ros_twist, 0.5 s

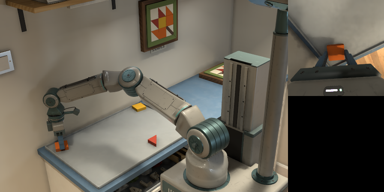R 279 -634 31, 0 1 -100, 43 90 1, 54. Base. Camera 908 638 918, -60 -67 -44, -73 68 -5

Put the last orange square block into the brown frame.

twist: {linear: {x: -0.015, y: 0.008, z: 0.054}, angular: {x: 0.00, y: 0.00, z: -0.02}}
gripper: {position: 0.050}
cmd_vel: {linear: {x: 0.000, y: 0.000}, angular: {z: 0.000}}
